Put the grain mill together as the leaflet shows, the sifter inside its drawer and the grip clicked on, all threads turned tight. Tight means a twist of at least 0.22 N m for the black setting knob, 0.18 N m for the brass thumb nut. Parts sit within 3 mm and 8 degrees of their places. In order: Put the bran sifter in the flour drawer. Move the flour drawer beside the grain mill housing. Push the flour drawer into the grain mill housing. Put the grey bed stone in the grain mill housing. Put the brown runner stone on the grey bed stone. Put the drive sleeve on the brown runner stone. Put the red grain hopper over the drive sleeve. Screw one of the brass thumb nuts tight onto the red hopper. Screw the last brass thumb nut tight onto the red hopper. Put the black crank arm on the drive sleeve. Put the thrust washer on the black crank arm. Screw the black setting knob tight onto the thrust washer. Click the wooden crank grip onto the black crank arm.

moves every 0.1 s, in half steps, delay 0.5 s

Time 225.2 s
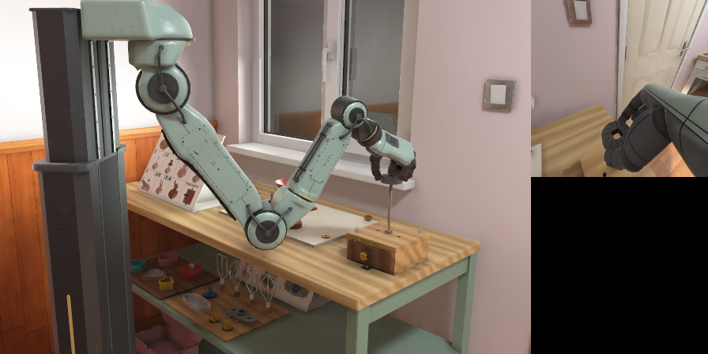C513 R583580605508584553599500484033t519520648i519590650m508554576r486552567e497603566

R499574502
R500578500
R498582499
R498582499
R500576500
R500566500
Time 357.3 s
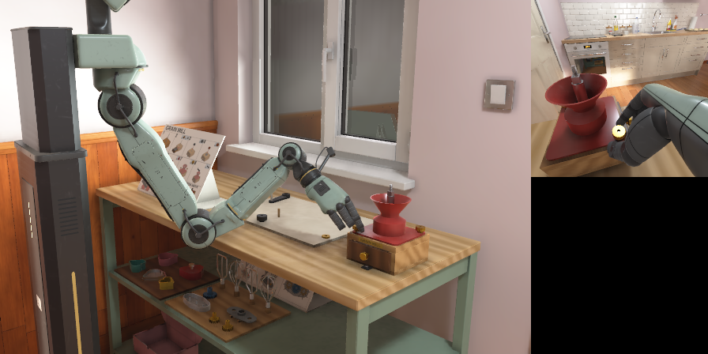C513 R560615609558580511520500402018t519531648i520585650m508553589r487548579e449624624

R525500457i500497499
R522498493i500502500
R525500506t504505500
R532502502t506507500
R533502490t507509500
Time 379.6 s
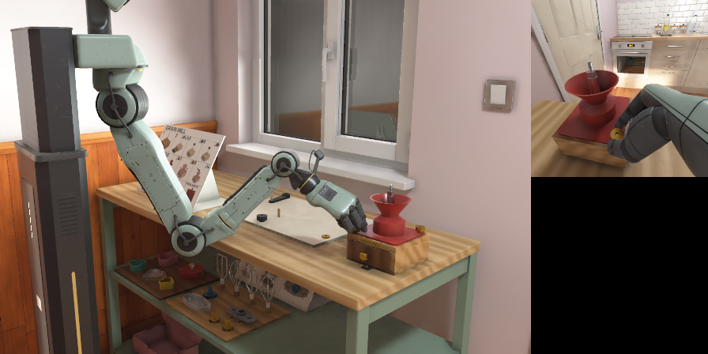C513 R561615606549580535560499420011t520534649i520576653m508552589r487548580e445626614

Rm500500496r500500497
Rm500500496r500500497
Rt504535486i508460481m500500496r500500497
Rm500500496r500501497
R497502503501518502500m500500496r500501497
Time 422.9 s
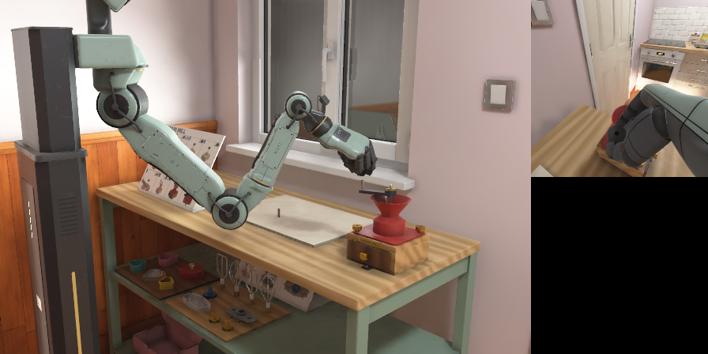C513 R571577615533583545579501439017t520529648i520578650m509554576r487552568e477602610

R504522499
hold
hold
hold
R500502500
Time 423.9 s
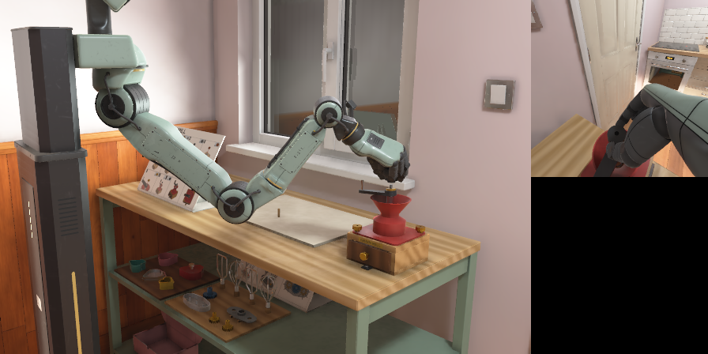C513 R583580604531582548584500445017t520529648i520578650m509554576r487552568e480598602

R500510500
R500508500
R500506500
hold
hold
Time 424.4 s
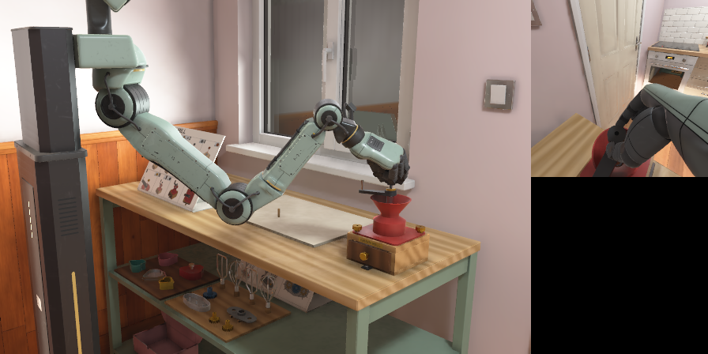C513 R583582604531582548584500445017t520529648i520578650m509554576r487552568e478599602

R498502501500514500500
R495502503502528500500
R495502505500534500500
R497502505500534500500
R497502505500534502500
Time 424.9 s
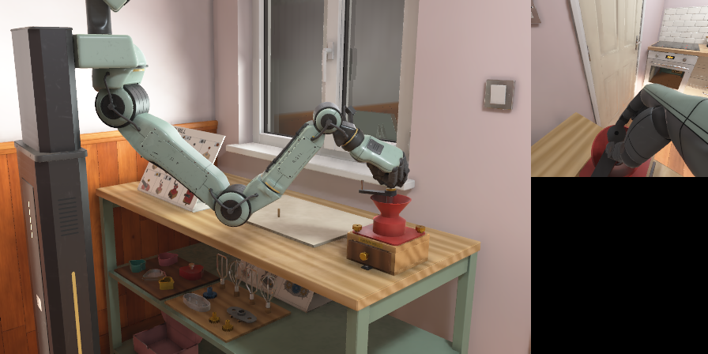C513 R583584604532582548584500445017t521530648i520578650m509554576r487552568e478600602

R497502505500534502500
R497502503500532500500t500515497
R497502503500526500500
R499502504500516502500
hold
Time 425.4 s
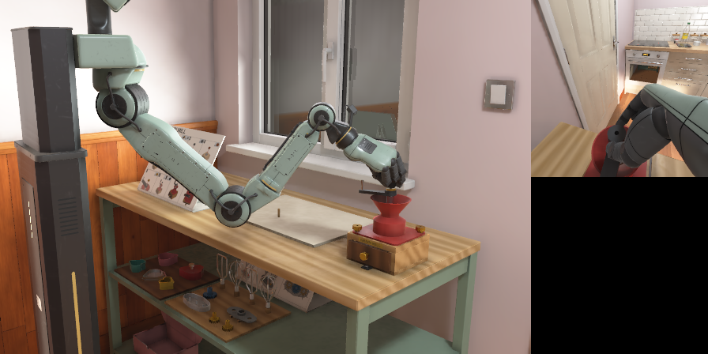C513 R583584604544582537564500423017t521530648i520578650m509554576r487552568e477603610

hold
R500498500500494502500t500511497i502489497
R500496500499488504500t500504499i501496499
Rt500499500i500501500
hold
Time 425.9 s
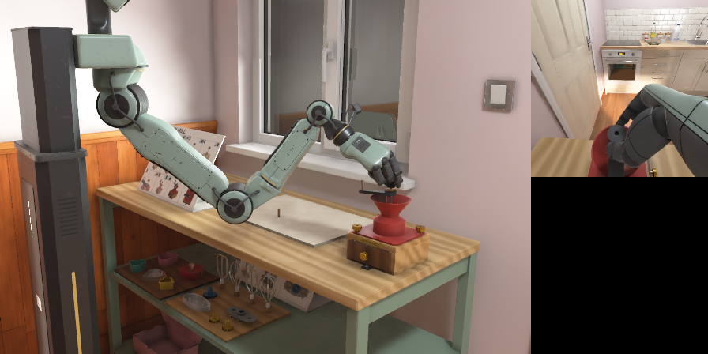C513 R582584605550582528548500412017t520530648i520578650m509554576r487552568e477602616

Rt500499500
Rt500499500i500500499
Rt500497500i500502500
Rt500496500i499503500
R499500504t500498500i499503500
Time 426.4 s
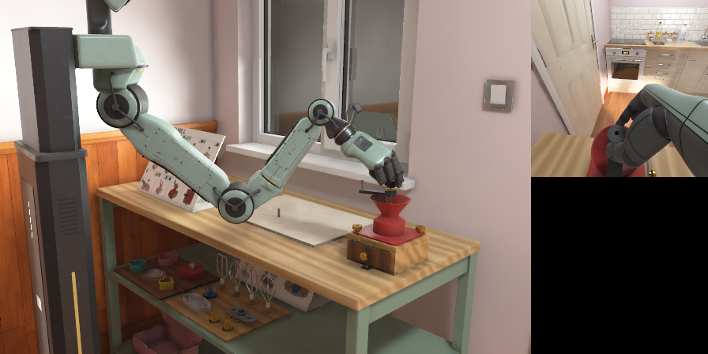C513 R582583605547583530552501415020t520528649i520580650m509554576r487552568e478602614

R499500514i500503500m500499505r500498505
R493500519t500501500m500498509r500499506
R482500508i500501500m500499508r500499506
R469500499m499500505r500498505
R463500499501500502500i500495499
R472500497i500493499m500500501
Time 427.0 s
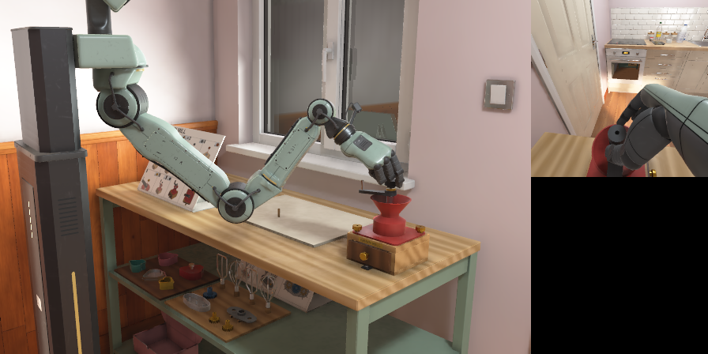C513 R582583606548583530552501415025t520525648i520587650m509553579r487551571e478602615

R510502469i500492499
R542502449i501493499
R541500469i500498500m500500501
R528500505i500502500m500500502r500500502
R528502519t503507500
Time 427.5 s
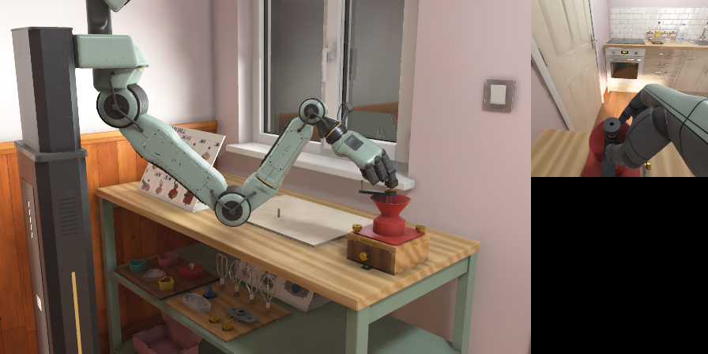C513 R575583606547583530552501415026t520526648i519589650m508552586r487549577e475605615

R537504517t505508500r500500501
R541502502t505510500
R529502499t504512499
R489498528t502512499
R456498551t500510499
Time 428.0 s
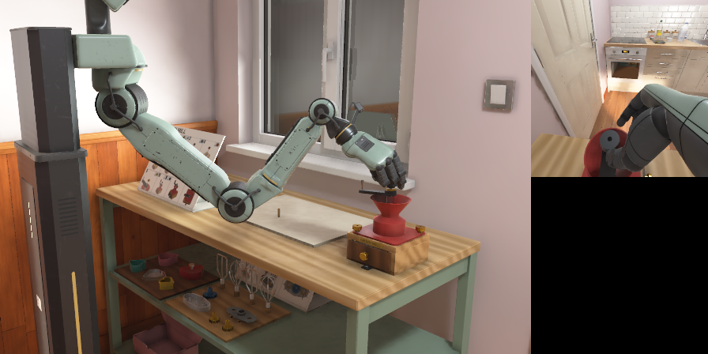C513 R584583602546583531553502415030t516519649i520586649m508552588r487549578e479600612

R459500531t499503500
R472502495t498496500m500500501r500500501
R472502479t498495500i499496500
R465500483i499494500
R462498497t499498500i499493500
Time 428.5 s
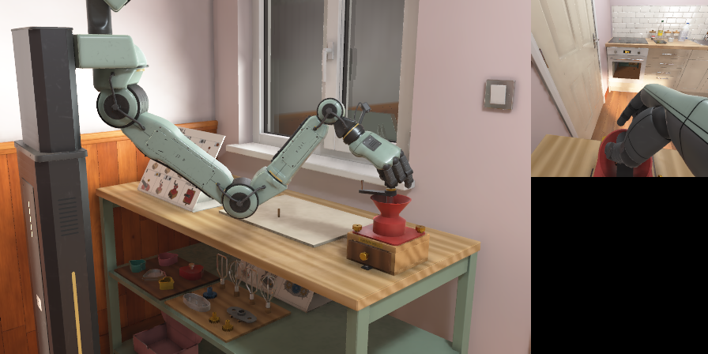C513 R585583609547583530552501415019t522531648i520586649m508552588r487549578e479600617

R471500499i500492499
R510502469
R542500447i501493499
R541500469i500499500
R527500507i500502500
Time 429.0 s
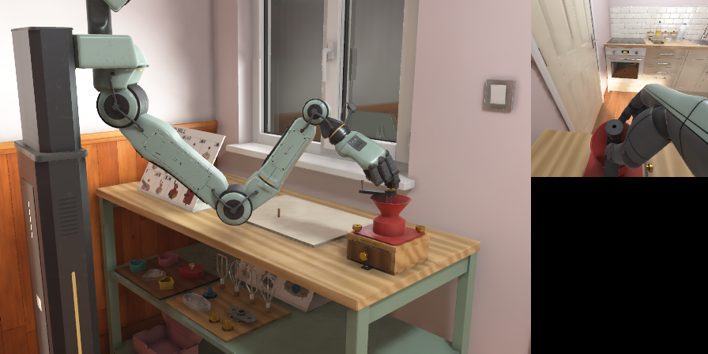C513 R577583606547583530552501415025t520527648i519591651m508552589r487549579e476604615

R528502521i500503500
R537504517t505508500
R541504502t506509500
R531502500t505511499
R491498529t502512499
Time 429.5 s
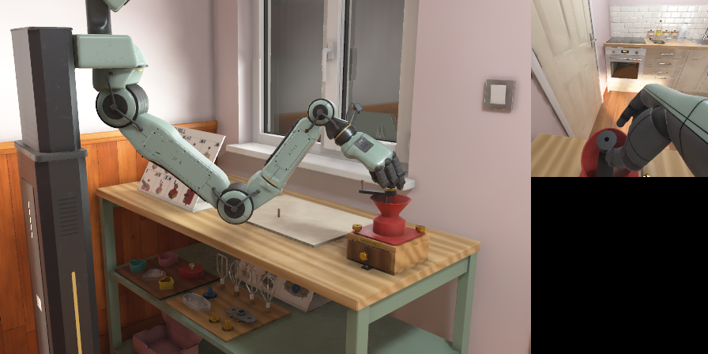C513 R582583601546583531553502415029t515520649i520584650m508552589r487549579e479601612

R456498551t500510499
R457500531t499503500
R472500495t498497500m499500501
R474502479t498495501i499496500
R465502483t498496500i499494499
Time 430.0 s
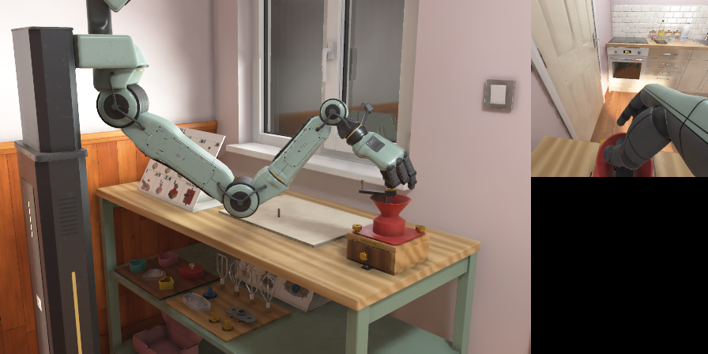C513 R587583607547583530552502415021t522529648i520586650m508552589r487549579e481598615

R460500496t499498500
R471498499i500493499
R510500469i500492499
R542500447i500493500
R541502469i500498500
